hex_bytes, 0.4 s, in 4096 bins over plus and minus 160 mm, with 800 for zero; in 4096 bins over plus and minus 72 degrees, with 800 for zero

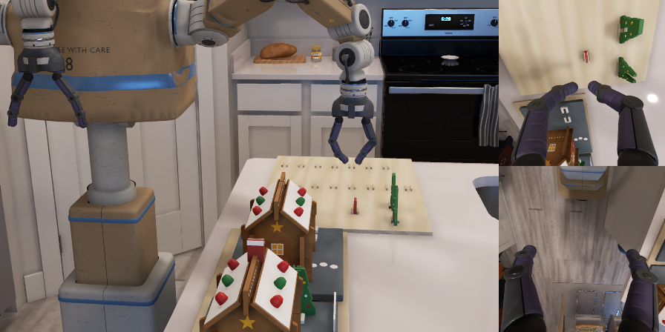R -411 314 1306, 0 100 0, 99 0 -13, 126, tips 0 -74 146, 0 74 147. L 224 453 1463, 0 100 1, 97 1 -24, 14, tips 0 17 145, 0 -13 145. Base. Camera 604, -1 30 95, 100 2 0

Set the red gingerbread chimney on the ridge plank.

7FC7FC8018008008000008008008008008008008DB864AB57FB7ED77ED4B800800800800800800800800800
